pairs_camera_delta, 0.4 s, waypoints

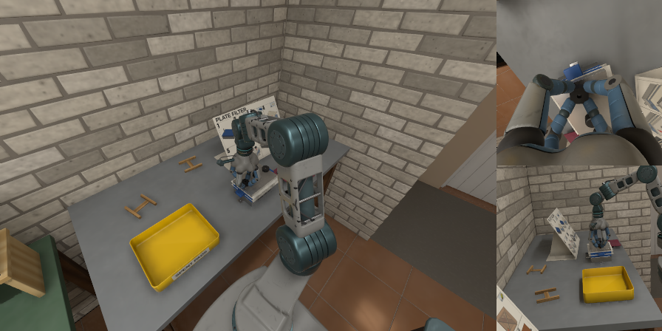R -13 68 829, 0 75 66, 41 -60 68, 28, tips 0 -24 155, 24 0 156, 0 23 157, -23 0 156. Base. Camera 705, 0 -75 -66

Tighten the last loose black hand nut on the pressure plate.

position x=+0 y=-1 z=-1 rotation rx=+0.2 ry=+40.0 rz=+35.2 grip=-15 thumb thumb_x=+0 thumb_y=+23 thumb_z=-13 index index_x=-38 index_y=+0 index_z=-25 middle middle_x=+0 middle_y=-36 middle_z=-24 ring ring_x=+36 ring_y=+0 ring_z=-24 | base forward=+0 left=+0 turn_left=+0.0
